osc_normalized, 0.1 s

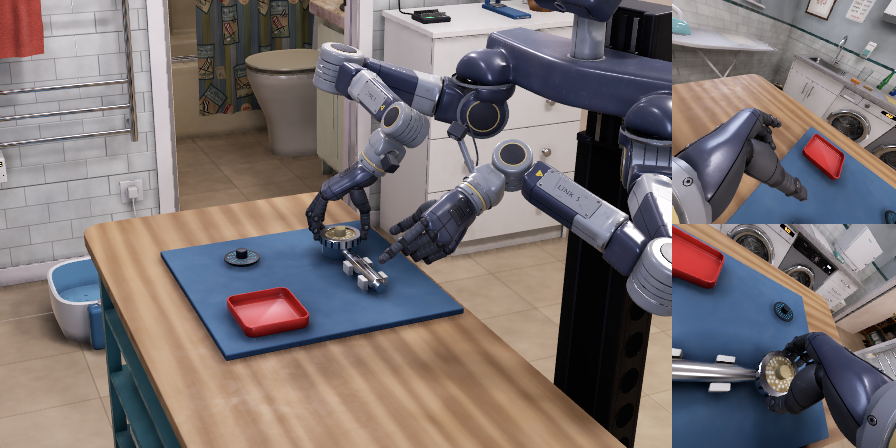R 456 -188 55, 0 0 -100, 78 -63 0, 69, tips 15 6 125, 21 91 126, 4 90 125, -12 84 122, -27 86 110. L 555 70 151, 54 -61 -57, -75 -66 0, 72, tips 15 12 123, 15 -106 124, 6 -44 74, -10 -40 66, -21 -39 60. Base. Camera 1536 1210 817, -56 -73 -39, -80 61 1

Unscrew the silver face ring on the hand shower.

[0.000, -0.004, 0.000, 0.007, -0.002, 0.306, -0.14, 0.002, 0.007, -0.003, 0.000, -0.007, -0.002, 0.005, -0.009, -0.006, 0.000, 0.000, 0.000, 0.000, 0.000, 0.000, 0.000, 0.000, 0.000, 0.000, 0.000, 0.000, -0.49, 0.000, 0.000, 0.000, 0.000, 0.000, 0.000, 0.000, 0.000, 0.000, 0.000, 0.000, 0.000, 0.000, 0.000, 0.000, 0.000, 0.000, 0.000]
